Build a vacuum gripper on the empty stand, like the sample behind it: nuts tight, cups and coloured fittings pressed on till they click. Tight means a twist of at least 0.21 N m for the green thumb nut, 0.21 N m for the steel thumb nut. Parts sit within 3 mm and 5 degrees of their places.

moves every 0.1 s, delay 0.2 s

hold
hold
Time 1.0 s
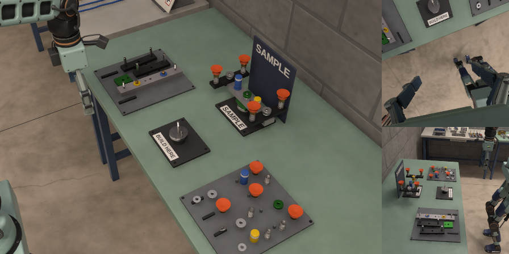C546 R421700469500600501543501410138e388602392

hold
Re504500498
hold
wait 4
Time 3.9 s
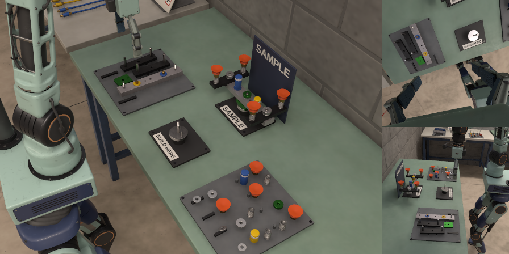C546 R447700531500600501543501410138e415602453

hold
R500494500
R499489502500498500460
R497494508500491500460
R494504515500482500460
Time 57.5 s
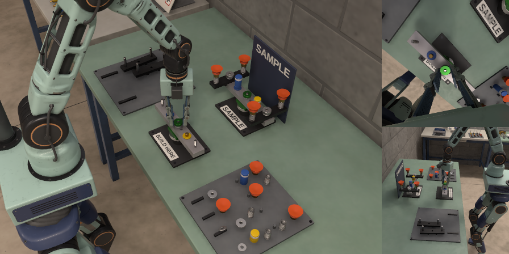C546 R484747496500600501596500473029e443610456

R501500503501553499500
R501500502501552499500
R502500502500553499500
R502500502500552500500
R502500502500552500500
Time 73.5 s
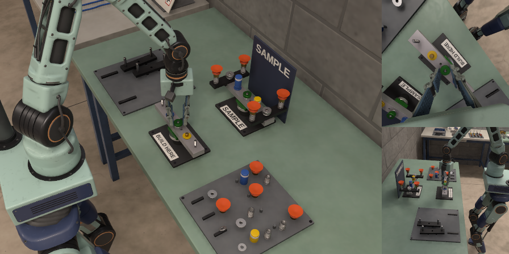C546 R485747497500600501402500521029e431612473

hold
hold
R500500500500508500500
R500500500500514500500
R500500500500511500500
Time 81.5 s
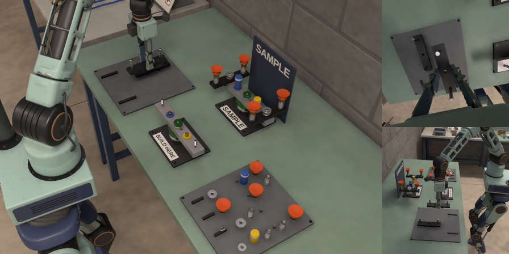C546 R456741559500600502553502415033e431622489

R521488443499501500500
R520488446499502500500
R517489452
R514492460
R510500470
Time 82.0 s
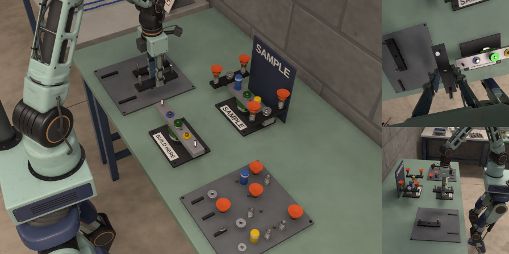C546 R468734527500600502551501414033e430610470

R508507479499501500500
R504512490
R501512497
R500508500
R500504501
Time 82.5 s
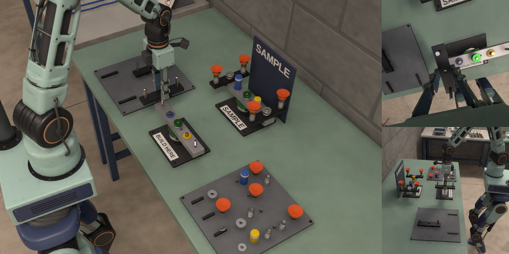C546 R470739519500600501550500413033e431609467

hold
R500500500
hold
R500500500
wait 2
R500502500
R500504500
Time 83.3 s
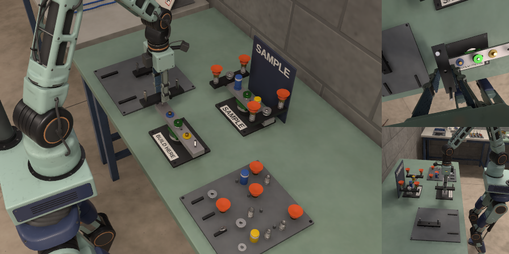C546 R471740520501600501550500413033e432610468

R500507500
R500509499
R500514500
R500517500
R500514500
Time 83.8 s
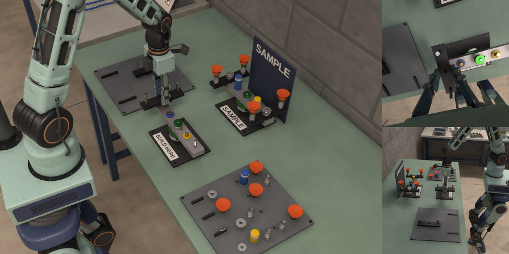C546 R471746520500600500550500413033e434611470

R500508500
R500503500
hold
hold
R500501500500500500510
hold
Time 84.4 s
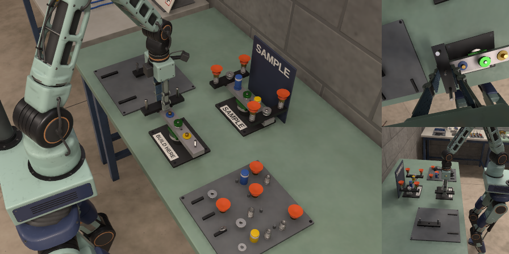C546 R471749520501600501550500413033e436613472

hold
hold
R500495500
R500487500
R499479507500500500507
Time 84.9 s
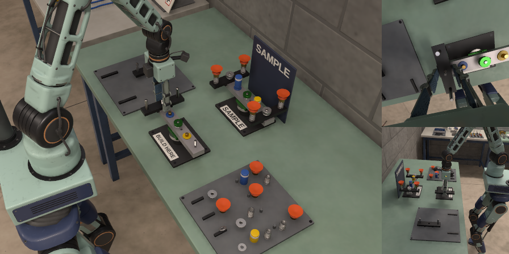C546 R471748520501600500550500413044e435613472

R497473518
R493479532
R489494547
R488506557
R488510558
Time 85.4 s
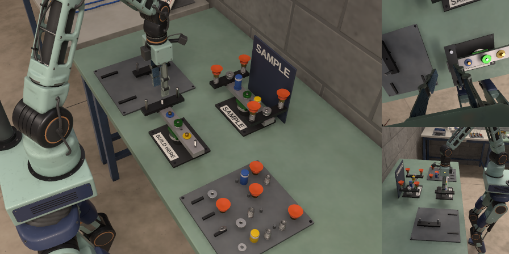C546 R467739533500600501550500413051e432613475

R487509558
R487509558
R487511560
R487511559
R487511557
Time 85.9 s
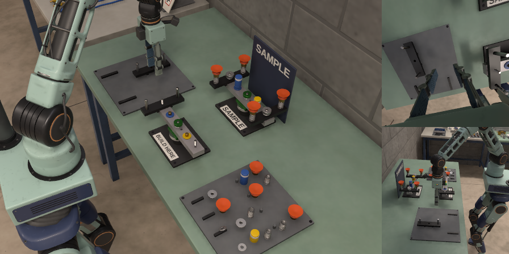C546 R459744569500600500550500413051e434628496

R489513549
R492517537
R496523522
R499524510
R501520504
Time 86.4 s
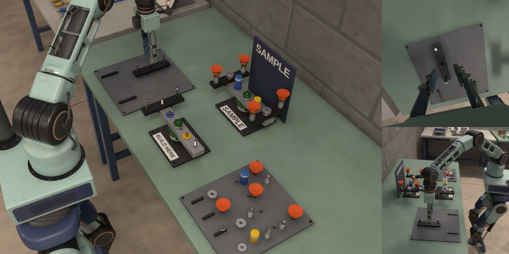C546 R454754589500600500550500413051e432648512

R501512501
R500506499
R500502499
R500501500
hold
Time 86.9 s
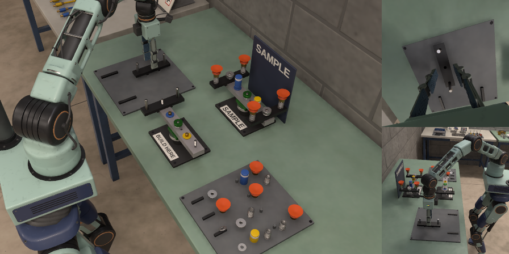C546 R455759590500600501550500413051e433651513

hold
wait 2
R501505500
R501510501
R501513501
R500513500
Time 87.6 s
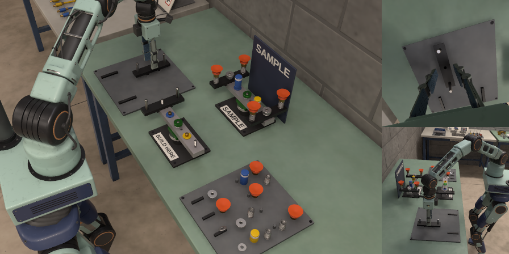C546 R455761590500600501550500413051e433653514

R500511500
R500507500
hold
hold
R500500500500500500471
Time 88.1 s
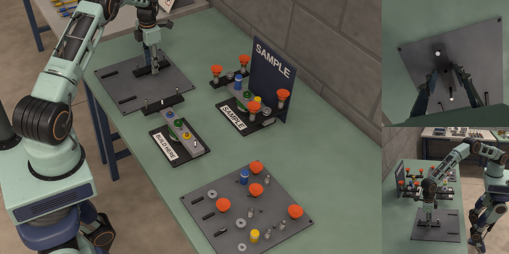C546 R455766590500600501550500413051e433655515

hold
hold
hold
hold
hold
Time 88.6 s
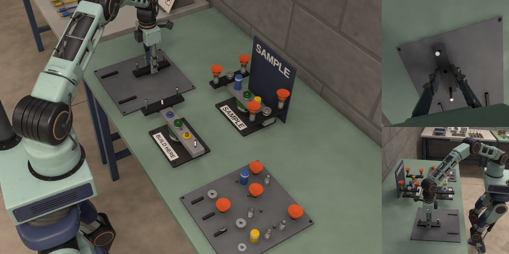C546 R455766590500600501550500413034e433655515

hold
hold
R500492500
R500481499
R502465496
R503452492
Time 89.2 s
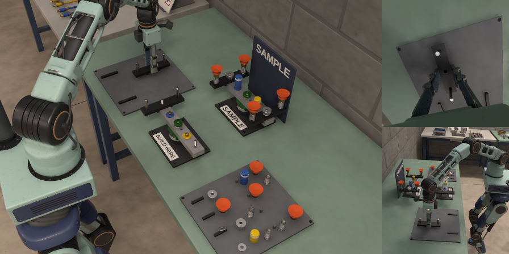C546 R455764590500600501550500413033e433653514

R506448483
R510449473
R514458462
R516468454499500501500
R518479448
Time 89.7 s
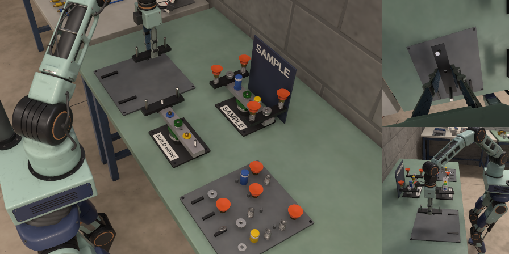C546 R459737578500600501550501414033e433633501

R520487445
R520493444
R521495443
R520496444
R520497443
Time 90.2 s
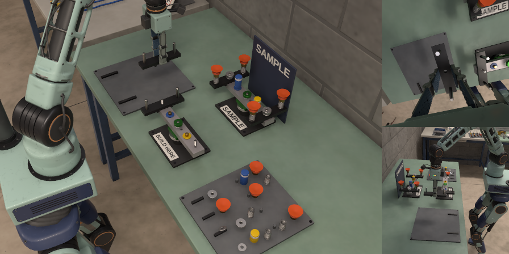C546 R470730548500600501550501414033e434616480

R520497443
R520496443
R520496444
R520497443
R520497443
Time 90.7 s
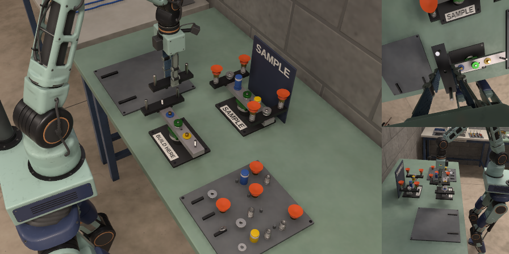C546 R481728520500600501550501414033e432608463

R520496445
R520496444
R519498445500500500500
R517506451
R514514461
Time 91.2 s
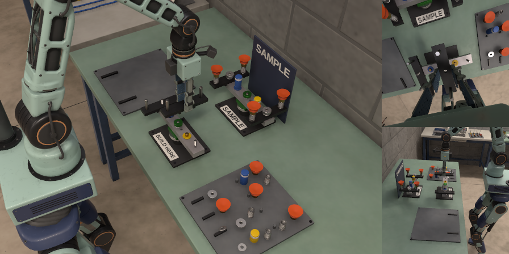C546 R492726488500600501550501414033e431605451

R510522475
R505525489
R501522496
R499515499
R499508500
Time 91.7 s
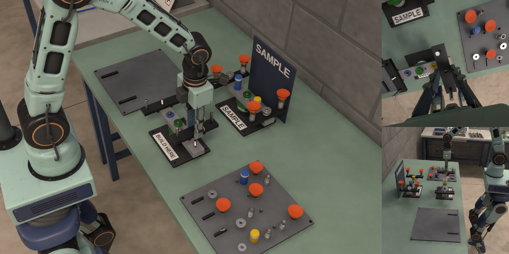C546 R498737473500600501550501414033e438607451

R500504501
hold
R500500500
hold
hold
